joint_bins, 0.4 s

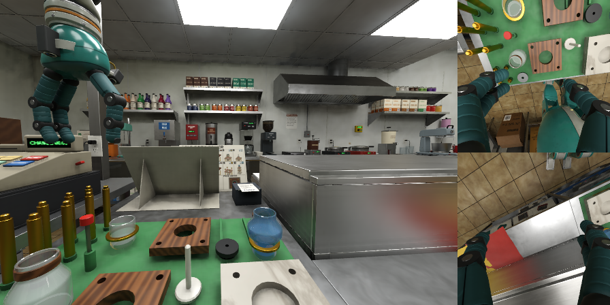R joints 104 89 -62 107 116 -109 -43, 377 -321 360, 0 0 -100, 0 100 0, 126, tips 0 -75 146, 12 74 147, -12 74 147. L joints 109 97 -79 120 -65 95 -32, 348 327 296, 0 0 -100, 20 -98 0, 79, tips 0 53 146, 12 -43 147, -12 -43 147. Torso joints 480. Base. Head 19 4. Camera 194 30 282, 94 33 -7, 33 -95 0

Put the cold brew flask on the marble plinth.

128 128 128 128 128 128 128 255 128 128 128 128 128 128 128 128 128 109 141 121 143 114 107 133 130 128 124 128 128 131 128 128 131 128 128 128 128 128 128 128
